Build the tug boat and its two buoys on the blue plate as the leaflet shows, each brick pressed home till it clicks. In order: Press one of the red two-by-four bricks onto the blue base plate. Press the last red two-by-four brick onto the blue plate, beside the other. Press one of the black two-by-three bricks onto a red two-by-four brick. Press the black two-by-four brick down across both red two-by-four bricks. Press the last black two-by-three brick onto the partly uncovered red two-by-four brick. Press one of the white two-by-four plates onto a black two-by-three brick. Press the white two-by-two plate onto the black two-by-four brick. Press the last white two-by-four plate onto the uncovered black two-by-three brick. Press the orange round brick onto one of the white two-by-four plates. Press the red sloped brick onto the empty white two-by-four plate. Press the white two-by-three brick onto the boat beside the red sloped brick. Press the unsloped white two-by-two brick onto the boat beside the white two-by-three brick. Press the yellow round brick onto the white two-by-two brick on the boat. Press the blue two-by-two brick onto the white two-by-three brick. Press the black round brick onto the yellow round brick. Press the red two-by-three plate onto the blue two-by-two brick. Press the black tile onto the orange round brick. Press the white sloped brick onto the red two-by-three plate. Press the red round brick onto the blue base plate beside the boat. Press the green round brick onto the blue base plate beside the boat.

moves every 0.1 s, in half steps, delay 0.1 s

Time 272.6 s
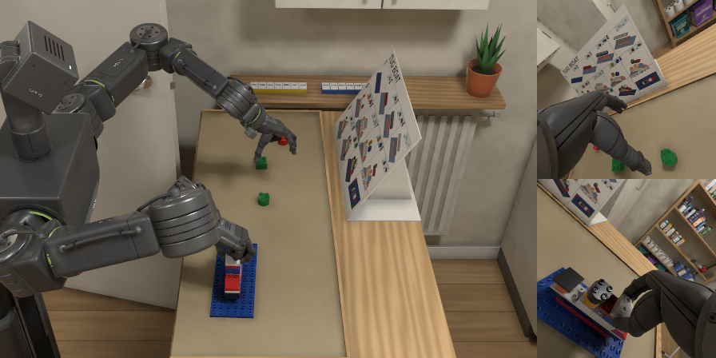C540 R485767502500600500600500497025t512519604i519557605m505557604r491536547l482535543e470683438 L507754578500600500408500460081t513511603i520411604m505410606r492466555l482468550e428704619

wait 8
R498508496t503525492i499487496m500489496 L507496514500506500500t500492501i500507501m500503499
R498502496t501507499i500496499m500497499 L518496536500512500500t500486501i500513501m500509499
R498500496t500499500i500501500m500501500 L531508565500520500500t500484501i500515501m500512500
R499498498t500499500i500501500 L541522589500528500500t500492500i500511500m500513500
R497494499t500499500i500502500m500502500 L545534609500534500500t500494500i500505500m500511500
R496488497t500499500i500502500m500502500 L545540623501538497500i500502500m500505500
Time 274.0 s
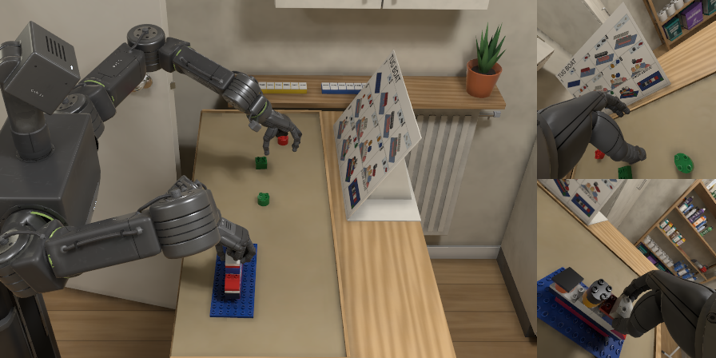C540 R485767501500600500600500497030t512516604i519558605m505558604r491536547l482535543e470683438 L511756586499600500405499469058t513495604i520427605m505423605r492466555l482468550e425705620

R498474492502498499500t500495500i500506500m500506500r500500501l500500501 L540544630501540497500t500495500i500501500m501500500
R501462484502494499500t500491500i500511500m500511501r500499503l500499503e484472474 L535548633501540497500t500499500m500501500
R508452462500484500500t500493500 L524552634501540497500
R514448441500474500500i501506500r500499505l501499504 L515554634501540497500
R520452420500466500500l500500503 L499558633502540495500
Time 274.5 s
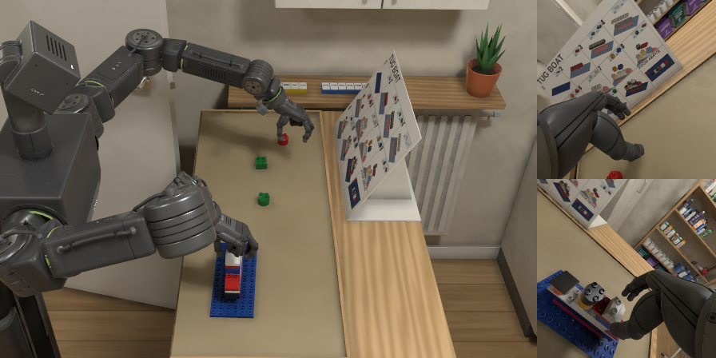C540 R485761500500600500600500500047t512509604i519568605m505568605r491535549l481534545e468679434 L520765612498600499400498496050t513491604i520429605m505428605r492466555l482468550e423709621

R524456407500462500500r500500503 L485558629503538496500
R523462400500460500500l500500501e436494367 L472558616503536496500
R523466400500460500500r500500502l501500501 L463554598501532497500
R522478408500464500500e435522383 L466548569501524497500
R520490420500468500500e446542400 L474542545501516497500
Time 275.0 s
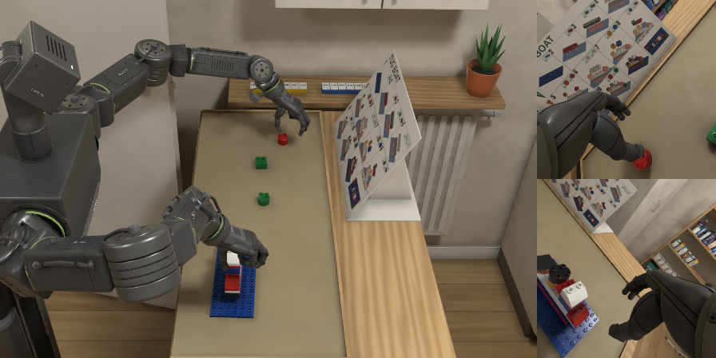C540 R490753484500600500597500523050t512507604i520570605m505570605r491534553l481534548e456676408 L518776635499600499402499520050t513492604i520429605m505429605r492466555l482468550e427716620

R515510443500478500500l500500501 L486528521
R507522465500486500500
R501522484l500499501
hold
hold
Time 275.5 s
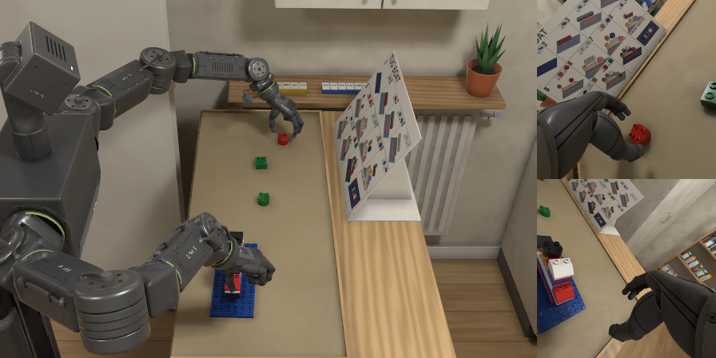C540 R493754471500600500591500541050t512507604i520570606m505570605r491534555l482533550e449683394 L514783643500600499404500529050t513492604i520429605m505429605r492466555l482468550e430720618

hold
R499500498
hold
R499500498
hold
hold
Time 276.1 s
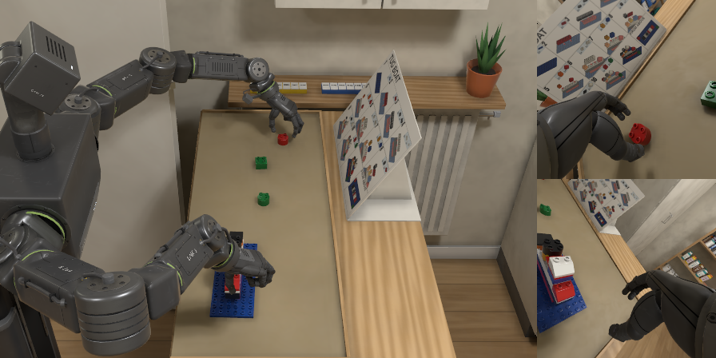C540 R493755471500600500591500541050t512507604i520570606m505570605r491534555l482533550e450683394 L514783643500600500404500529050t513492604i520429605m505429605r492466555l482468550e429720618

hold
L496516497t500495500i500505500m500505500
L495532496e514508493
L495536496501498502500t500495500i500505500m500505500e513508491
L496524497t500496500i500505500m500505500e512508494
L497512499t500496500i500505500m500505500
L499504498502500499500t500496500i500505500m500505500
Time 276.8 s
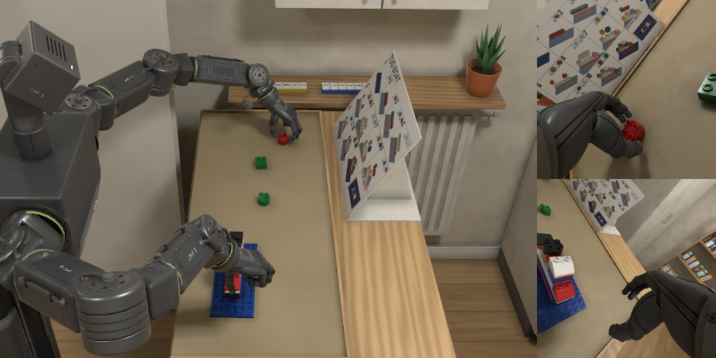C540 R493755471500600500591500541050t512507604i520570605m505570605r491534555l482533550e450683394 L514788643500600500404500529039t513486604i520435605m505435605r492466555l482468550e431721617

Lt500496500i500505500m500505500
L498498496t500496500i500505500m500505500
Lt500496500i500505500m500505500
L498494496t500501500i500501500m500505500
L499478489t500497499i500502499m500501499
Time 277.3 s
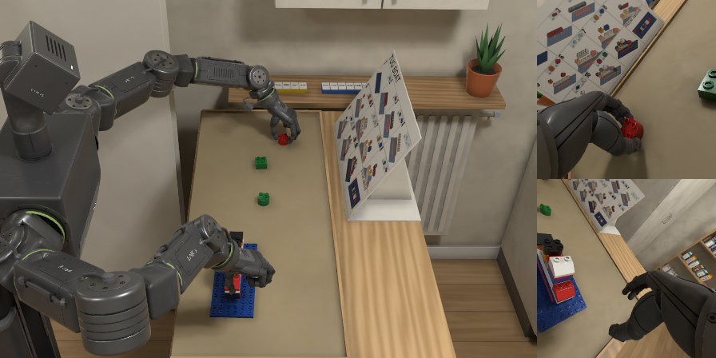C540 R493755471500600500591500541050t512507604i520570605m505570605r491534555l482533550e450683394 L514789643500600500404500529028t513482605i520442606m505442605r492466555l482468550e431722617

L501462475500502500500t500490498i499504499m500502499r500500499l500499499
L506458443500504500500t501484496i499506498m500504498r500500497l500500498
L511464409500506500500t501484496i499507498m500506498
L515474380500508500500t501485497i499508498m500507498l501500498
L514482365499508498500t501486497r500500498l501500498e488476508
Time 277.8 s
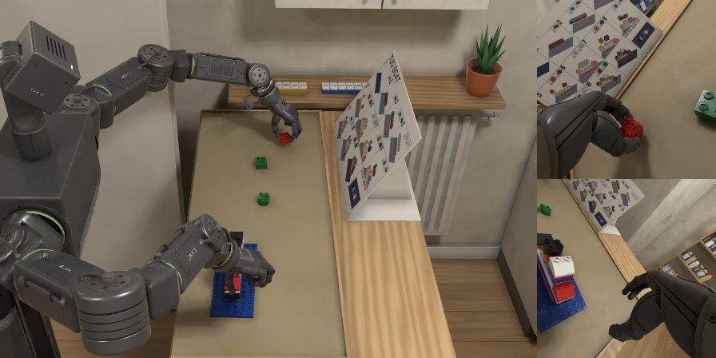C540 R493755471500600500591500541050t512507604i520570606m505570605r491534555l482533550e450683394 L515784636500600501405500530025t513481604i520442605m505443605r492466553l482467549e427718619

L508486359499510498500r500500498
L500490356497510499500r500500498l500500498
L492490353498510501500
L486490354498510501500r500500498l500500498
L479490355498510501500
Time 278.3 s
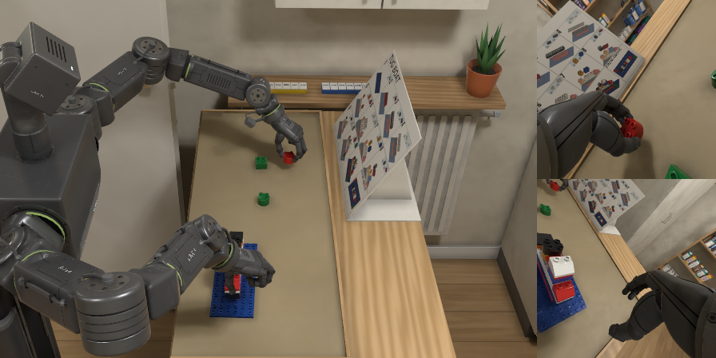C540 R493755471500600500591500541050t512507604i520570606m505570605r491534555l482533550e450683394 L517781608500600501407500536025t513481604i520443605m505443605r492467550l483467546e425714621

L473490356498510501500e512488496
L467492357498508501500r499499499l500499499e517488494
L461492358500508500500e522488491
L457492360499508498500e526492489
L454492362499510498500
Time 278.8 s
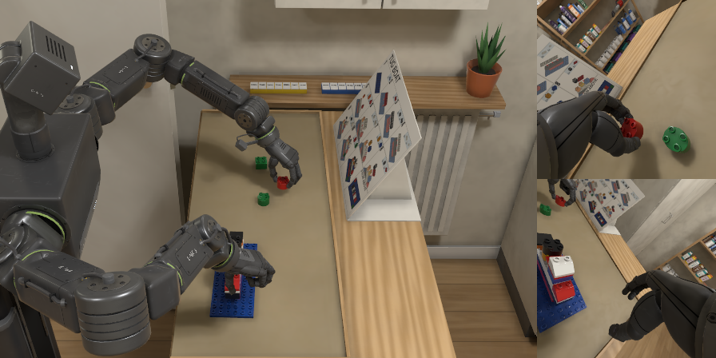C540 R493755471500600500591500541050t512507604i520570605m505570605r491534555l482533550e450683394 L512780580500600501409499542025t513481604i520443605m505443605r492466548l482466544e427712620

L450492364498510501500r500499499l500499499
L446492366498510501500
L444494365498510501500
L441496368498508501500
L445504380498508501500e558508464
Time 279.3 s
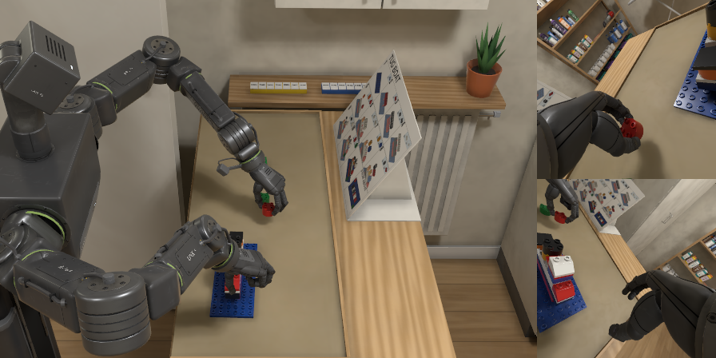C540 R493755471500600500591500541050t512507604i520570606m505570605r491534555l482533550e450683394 L502778552500600501412500547025t513481604i520443605m505443605r492465547l482465543e434712617

L451512397500506500500
L465526428500506500500
L478532457
L489526483t502486497m500507497r500499499
hold
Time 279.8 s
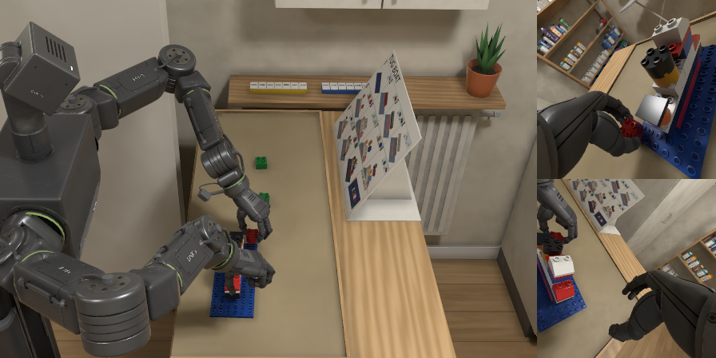C540 R493755471500600500591500541050t512507604i520570606m505570605r491534555l482533550e450683394 L494782533500600501414500551025t513481604i520443605m505443605r492465547l482465543e443714610

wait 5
L498500501
hold
hold
hold
hold
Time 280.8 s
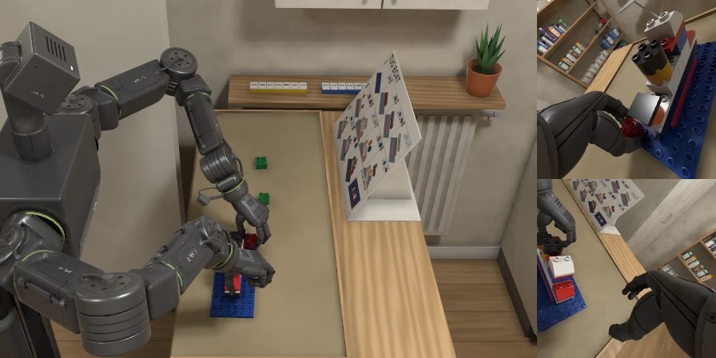C540 R493755471500600500591500541050t512507604i520570606m505570605r491534555l482533550e450683394 L493784532500600500414500552025t514481604i520443605m505444605r492464547l482465543e444716610

Lt500485496m500506498
hold
hold
L497504499
L496508500500502500500
L496512500
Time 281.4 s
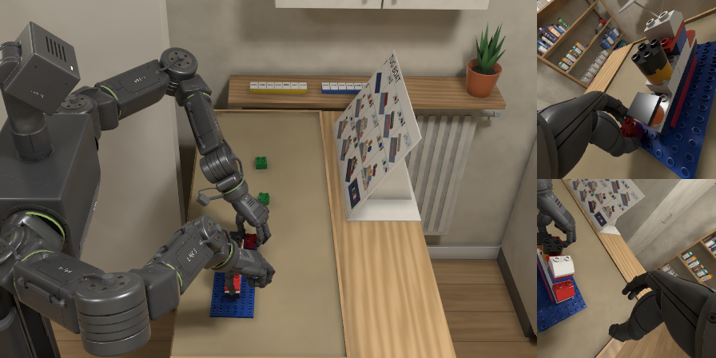C540 R493755471500600500591500541050t512507604i520570605m505570605r491534555l482533550e450683394 L493784532500600500414500552025t513481604i520443605m505443605r492464547l482465543e444716610

L496512500
L497510499
L497508499
L497508499
L497506499
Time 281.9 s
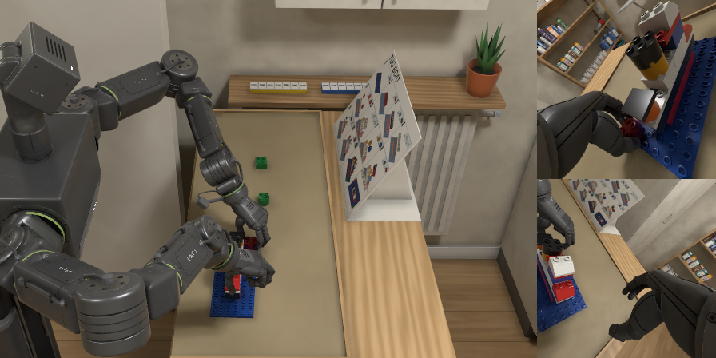C540 R493755471500600500591500541050t512507604i520570605m505570605r491534555l482533550e450683394 L493786532500600500415500552025t513481604i520443605m505443605r492464547l482465543e444717610

L497504499
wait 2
L497506499t502477493i499512497m500511496r500500501
L497510499t503468488i498517495m499515494
L497514499
L498518501t503467487m500515494r500499500
